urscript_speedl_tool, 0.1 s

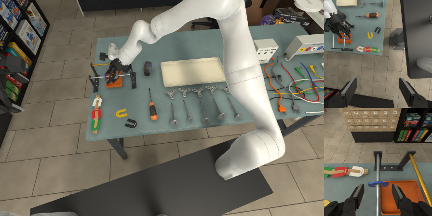R -271 647 576, -66 75 -8, -12 0 99, 60. L -384 365 262, 9 99 13, 20 11 -97, 85. Camera 750, 0 86 51, 100 0 0

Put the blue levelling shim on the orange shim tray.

speedl(in_tool([-0.004, -0.002, 0.007, 0.00, 0.00, 0.00]), a=5) # right
rq_move(194) # right
speedl(in_tool([0.000, 0.000, 0.000, 0.00, 0.00, 0.00]), a=5) # left
rq_move(0) # left
